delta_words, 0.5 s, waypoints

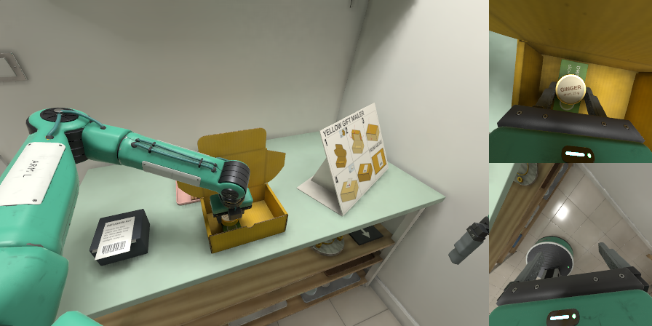R 469 372 198, 0 100 0, 94 0 -35, 110. L -48 500 427, -10 95 28, 95 1 32, 56. Base. Head 21 34. Camera 537, 0 57 82, 100 0 0

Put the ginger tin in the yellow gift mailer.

R right 0 tipaway 0 L near 1 open 13 B500500500
